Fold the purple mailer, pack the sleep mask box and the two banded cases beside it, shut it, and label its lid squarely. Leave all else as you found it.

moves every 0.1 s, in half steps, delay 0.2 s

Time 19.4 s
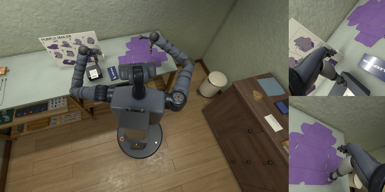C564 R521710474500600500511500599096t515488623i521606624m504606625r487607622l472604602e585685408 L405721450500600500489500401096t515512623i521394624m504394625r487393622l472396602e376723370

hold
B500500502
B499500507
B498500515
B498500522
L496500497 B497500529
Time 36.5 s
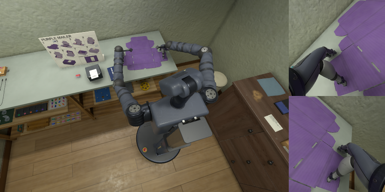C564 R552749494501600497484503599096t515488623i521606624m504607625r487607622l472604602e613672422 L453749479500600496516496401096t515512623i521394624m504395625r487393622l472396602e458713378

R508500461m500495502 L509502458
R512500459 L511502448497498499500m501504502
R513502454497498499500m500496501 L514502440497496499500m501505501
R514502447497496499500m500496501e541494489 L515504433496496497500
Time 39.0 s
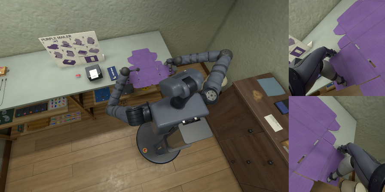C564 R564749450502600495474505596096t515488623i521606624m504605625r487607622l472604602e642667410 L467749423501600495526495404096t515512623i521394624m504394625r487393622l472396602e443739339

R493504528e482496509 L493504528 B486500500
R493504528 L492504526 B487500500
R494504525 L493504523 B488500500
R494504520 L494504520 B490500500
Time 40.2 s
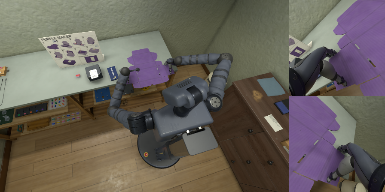C564 R564749450502600496474505596096t515488623i521606624m504606625r487607622l472604602e640667402 L467749423501600495526495404096t515512623i521394624m504394625r487393622l472396602e447736335

L501500502e457460498
Le447446496
Lm501500500e448442498
Le453440498
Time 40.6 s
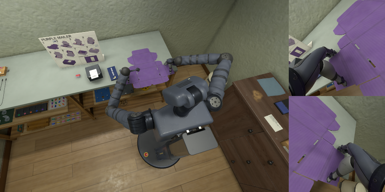C564 R564749450501600496474504596096t515488623i521606624m504606625r487607622l472604602e640667402 L467749424501600495526496404096t515512623i521394624m504395625r487393622l472396602e443732335

Rm501500500 Le458438500
Lm500499500e465440501
Le470440501
Le473438504
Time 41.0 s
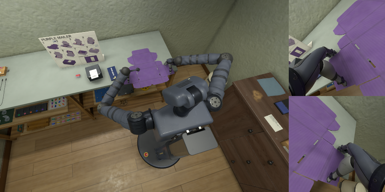C564 R564749450502600496474505596096t515488623i521606624m504606625r487607622l472604602e640667402 L467749424501600495526495404096t515512623i521394624m504395625r487393622l472396602e433719335

Le476438505
Le480440505
Le486442507
Le491444509
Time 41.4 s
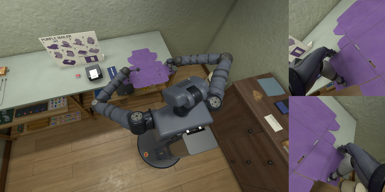C564 R564749450502600496474505596096t515488623i521606624m504606625r487607622l472604602e640667402 L467749424501600495526495404096t515512623i521394624m504394625r487393622l472396602e427706336

Le494442510
Le496440511
Lm499500500e498440510
Le500442509
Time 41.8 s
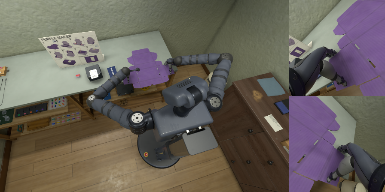C564 R564749450502600496474505596096t515488623i521606624m504606625r487607622l472604602e640667402 L467749424501600495526495404096t515512623i521394624m504394625r487393622l472396602e424693337

Re500500500 Le505442511
Le509442514
Le510446513
L499500498
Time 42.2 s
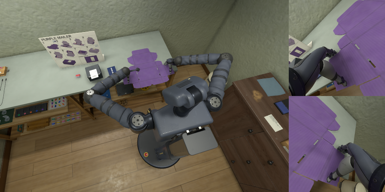C564 R564749450502600496474505596096t515488623i521606624m504606625r487607622l472604602e640667402 L467749424501600496526495404096t515512623i521394624m503394625r487393622l472396602e424680340

hold
Lm501500500
hold
hold
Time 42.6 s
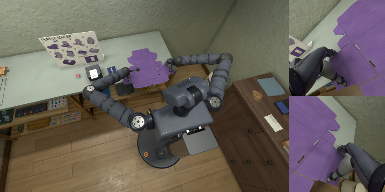C564 R564749450502600496474505596096t515488623i521606624m504606625r487607622l472604602e640667402 L467749423501600495526495404096t515512623i521394624m503393625r487393622l472396602e426673341

R498468514499500503500 L511474510
R493440528498500505500 L529452519e516472519
R493446537498498514500 L561460511503500501500e524474531
R494470543500498524500 L587484496e531486541
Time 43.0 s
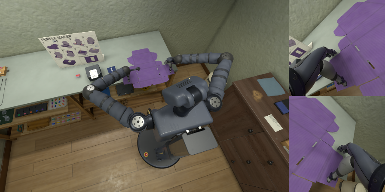C564 R563742453500600495474505596096t515488623i521606624m504606625r487607622l472604602e640665401 L470744425501600496526495404096t515512623i521394624m504393625r487393622l472396602e427671343

R496482546501500530500 L600496492504500503500
R496484546499500531500 L602498491505500502500
R495482545499498531500 L601498489504500500500
R492480544501498530500 L601498489504500500500e557494555
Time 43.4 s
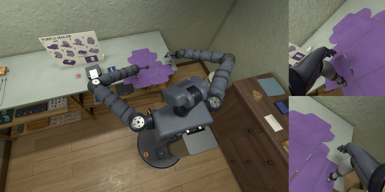C564 R561737461482598494473501596096t515488623i521606624m504606625r487607622l472604602e643666400 L487741425500600498526498404096t515512623i521394624m504393625r487393622l472396602e433669350

R492482544501500530500 L601496489504500500500
R493484545499500531500 L601496489505502502500
R493484545499500531500 L602496491
R493482545501500530500 L598498491503500501500e578498547
